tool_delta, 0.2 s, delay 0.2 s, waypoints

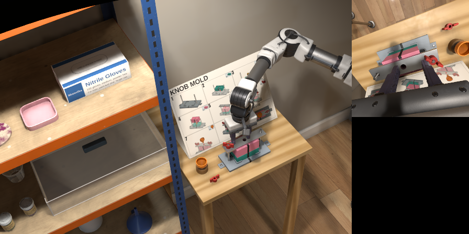R 105 1486 1194, 0 100 0, -93 0 -37, 50. Base. Camera 1611, -7 75 66, 100 9 0

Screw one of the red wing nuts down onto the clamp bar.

R514522500500500482499 B500500500
